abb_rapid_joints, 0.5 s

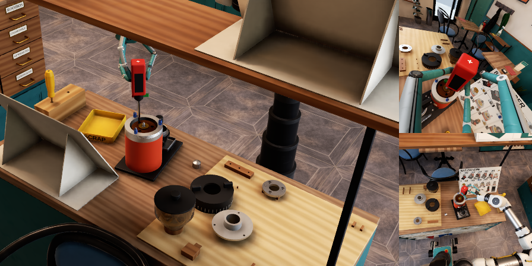R joints 85 94 -89 112 -49 36 -140, 542 -296 1157, 61 61 -50, 70 -72 -3, 30, tips 0 -38 198, 9 10 195, -7 10 195. Torso joints 406. Base. Camera 1653 625 1991, -70 -42 -58, -55 83 6
MoveAbsJ [84.8,94.5,-89.4,111.6,-48.7,36.1,-140.1], vmax, fine, tool0;
g_MoveTo 29.7;
Set_thumb [0.0,-38.5,198.0];
Set_index [9.1,9.7,194.9];
Set_middle [-6.8,9.8,195.1];
Set_torso [405.6];
Set_base [0.0,0.0,0.0];

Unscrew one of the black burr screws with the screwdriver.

MoveAbsJ [84.6,94.5,-89.3,111.6,-48.9,36.2,-140.0], vmax, fine, tool0;
g_MoveTo 27.3;
Set_thumb [-0.5,14.0,178.6];
Set_index [-0.4,-23.0,183.8];
Set_middle [5.7,-22.8,182.1];
Set_base [0.0,-0.2,0.0];
